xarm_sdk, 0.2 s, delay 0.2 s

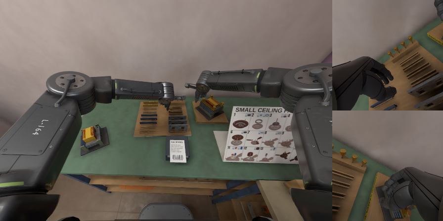R 655 -190 1018, -6 6 -100, 94 -34 -7, 14, tips 13 26 104, 20 52 105, 5 53 105, -8 34 55, -18 33 50. L 601 -9 1008, -2 -4 -100, -99 -15 3, 14, tips 13 -26 104, 20 -52 105, 5 -52 105, -9 -34 55, -18 -32 50. Base. Head 0 46. Camera 137 -5 1463, 69 0 -72, 0 -100 0
right.set_servo_cartesian([655.4, -190.4, 1018.4, -175.8, -1.9, 69.8])
right.set_gripper_position(146)
right.move_thumb(12.5, 26.2, 104.3)
right.move_index(19.6, 52.4, 105.4)
right.move_middle(5.3, 53.0, 105.2)
right.move_ring(-8.4, 34.0, 55.5)
right.move_little(-18.0, 32.5, 50.3)
left.set_servo_cartesian([600.7, -9.5, 1007.9, 178.5, -2.3, -81.5])
left.set_gripper_position(148)
left.move_thumb(12.7, -25.8, 104.4)
left.move_index(19.6, -52.4, 105.3)
left.move_middle(5.4, -52.5, 105.0)
left.move_ring(-8.5, -33.8, 55.2)
left.move_little(-18.0, -32.4, 50.4)
base.move(0.0, 0.0, 0.0)
head.move(0.0, 45.8)

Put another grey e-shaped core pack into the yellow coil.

right.set_servo_cartesian([654.9, -185.7, 1019.6, -176.0, -1.6, 69.8])
right.set_gripper_position(142)
right.move_thumb(11.8, 26.0, 104.3)
right.move_index(19.6, 52.3, 105.4)
right.move_middle(5.4, 53.1, 105.7)
right.move_ring(-8.4, 34.6, 55.3)
right.move_little(-17.3, 32.6, 49.6)
left.set_servo_cartesian([600.4, -4.8, 1008.3, 178.6, -2.6, -81.5])
left.set_gripper_position(151)
left.move_thumb(12.7, -25.2, 104.7)
left.move_index(19.6, -52.3, 105.3)
left.move_middle(5.4, -52.9, 105.4)
left.move_ring(-8.6, -34.0, 55.2)
left.move_little(-17.8, -32.4, 50.5)
base.move(-4.3, -26.0, -2.2)
head.move(0.1, 45.8)
